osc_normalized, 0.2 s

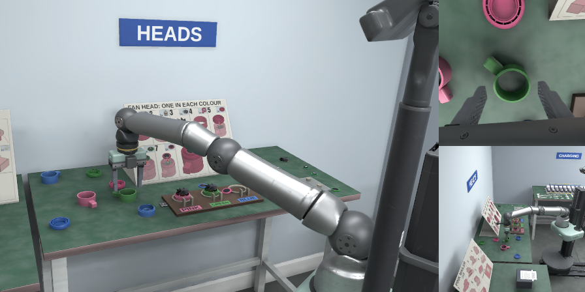R 764 71 52, 1 0 -100, -39 -92 0, 71. Base. Camera -229 933 644, 56 -76 -32, -79 -61 6

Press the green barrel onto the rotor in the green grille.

[0.001, -0.001, -0.070, 0.004, 0.021, 0.015, -0.29, 0.000, 0.000, 0.000]
